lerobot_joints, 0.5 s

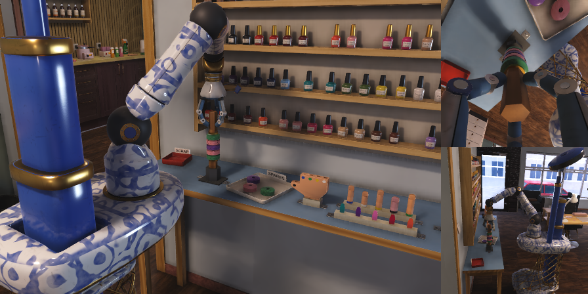R joints 42 38 67 100 -37 69 -160, 506 43 226, -1 -1 -100, -96 -28 1, 28, tips 0 -21 145, 18 11 146, -20 12 146. Torso joints 448. Base. Camera -602 -709 563, 80 52 -31, 55 -84 0
{"j1.pos": 42.1, "j2.pos": 37.5, "j3.pos": 67.5, "j4.pos": 100.2, "j5.pos": -37.4, "j6.pos": 68.9, "j7.pos": -160.4, "grip.pos": 19, "thumb_x.pos": 0.0, "thumb_y.pos": -21.1, "thumb_z.pos": 145.2, "index_x.pos": 18.2, "index_y.pos": 10.9, "index_z.pos": 145.8, "middle_x.pos": -19.8, "middle_y.pos": 11.7, "middle_z.pos": 146.0, "t1.pos": 447.6, "forward.pos": 0.0, "left.pos": 0.0, "turn_left.pos": 0.0}

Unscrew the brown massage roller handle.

{"j1.pos": 34.8, "j2.pos": 30.3, "j3.pos": 54.0, "j4.pos": 99.9, "j5.pos": -26.9, "j6.pos": 64.5, "j7.pos": -112.2, "grip.pos": 30, "thumb_x.pos": 0.0, "thumb_y.pos": -29.4, "thumb_z.pos": 145.8, "index_x.pos": 25.4, "index_y.pos": 14.9, "index_z.pos": 147.0, "middle_x.pos": -25.5, "middle_y.pos": 15.1, "middle_z.pos": 146.1, "t1.pos": 447.7, "forward.pos": -0.1, "left.pos": -0.1, "turn_left.pos": 0.0}
